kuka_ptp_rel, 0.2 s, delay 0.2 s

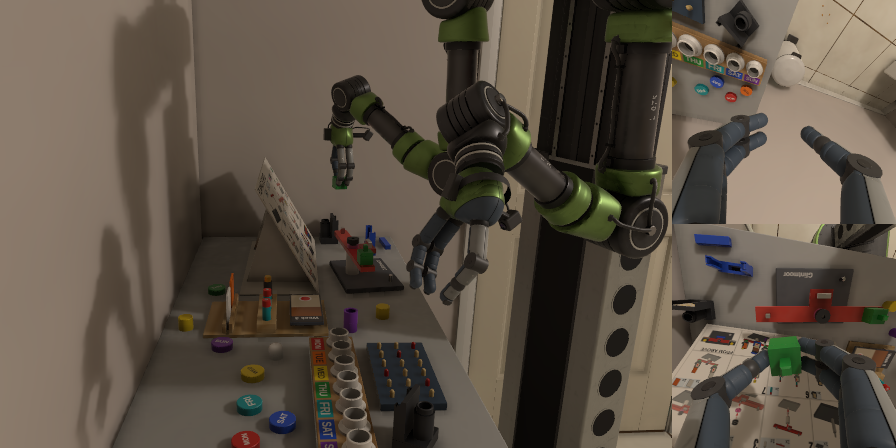R joints 66 -11 133 -18 -88 -154, 190 -538 250, 1 3 -100, 12 99 3, 27, tips 0 -21 145, 12 22 147, -12 22 146. L joints -3 -11 137 -46 -96 -98, 448 295 302, 44 8 -89, 2 100 10, 36, tips 0 27 146, 12 -26 147, -12 -26 147. Torso joints 738. Base. Camera 851 863 578, -41 -87 -28, -91 42 2

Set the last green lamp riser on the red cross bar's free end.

R: PTP_REL {A1 0.06, A2 0.14, A3 -0.11, A4 0.07, A5 -0.07, A6 0.10}
R: GRIP(11.9)
L: PTP_REL {A1 -0.09, A2 -0.02, A3 -0.06, A4 -0.06, A5 0.01, A6 0.10}
L: GRIP(35.9)
